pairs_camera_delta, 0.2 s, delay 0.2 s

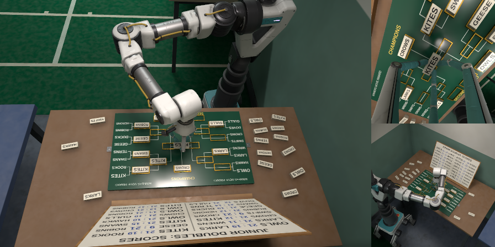R -18 86 974, -8 51 86, -5 -86 50, 25, tips 0 -22 199, 14 11 198, -14 11 198. Base. Camera 1743, 8 -50 -87

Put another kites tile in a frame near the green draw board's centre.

position x=-51 y=-10 z=+8 rotation rx=+0.1 ry=-0.4 rz=-0.6 grip=-15 thumb thumb_x=+0 thumb_y=+8 thumb_z=-2 index index_x=-1 index_y=-6 index_z=-1 middle middle_x=+0 middle_y=-6 middle_z=-1 | base forward=+0 left=+0 turn_left=+0.0
